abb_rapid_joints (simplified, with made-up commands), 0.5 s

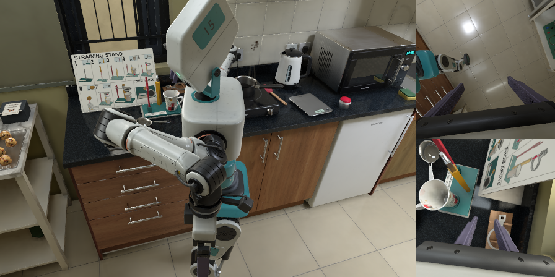R joints 79 109 -75 79 -76 88 -52, 271 -679 1019, 21 10 -97, 39 -92 -1, 50. L joints 125 14 55 118 49 94 36, 55 520 1172, 0 0 -100, 0 100 0, 128. Torso joints 396. Base. Camera 55 937 1850, 0 -79 -62, -100 -2 3
T_ROB_R: MoveAbsJ [79.3,109.4,-75.2,79.0,-76.3,87.7,-52.4], v10, fine, tool0;
T_ROB_R: g_MoveTo 49.6;
T_ROB_L: MoveAbsJ [124.7,14.0,54.9,117.8,48.8,93.5,36.2], v10, fine, tool0;
T_ROB_L: g_MoveTo 128.0;
Set_torso [396.5];
Set_base [0.0,0.0,0.0];

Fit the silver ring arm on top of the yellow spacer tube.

T_ROB_R: MoveAbsJ [78.3,99.0,-80.2,58.1,-71.7,81.6,-64.7], v200, fine, tool0;
T_ROB_L: MoveAbsJ [124.8,14.0,54.9,117.8,48.8,93.5,36.2], v10, fine, tool0;
